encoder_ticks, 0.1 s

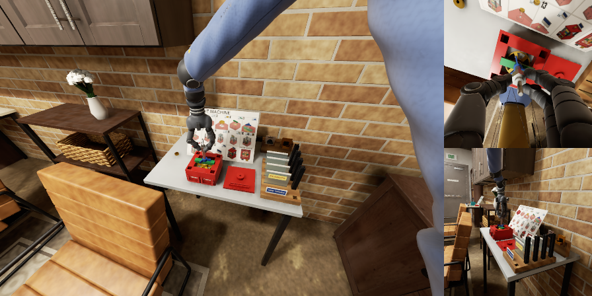R joints 136 -5 -135 100 -37 38 -84, 704 133 156, 1 -3 -100, 13 -99 3, 13, tips 0 -20 176, 15 20 178, -15 12 175. Torso joints 604. Base. Head 4 37. Camera 135 -3 587, 80 6 -60, 7 -100 -1
3598,1991,514,3187,1624,2482,1093,13,0,-20,176,15,20,178,-15,12,175,604,0,0,2048,2094,2471

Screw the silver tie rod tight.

3566,2011,553,3166,1553,2490,1354,0,0,-2,169,15,6,173,-15,8,173,603,0,0,2048,2094,2471
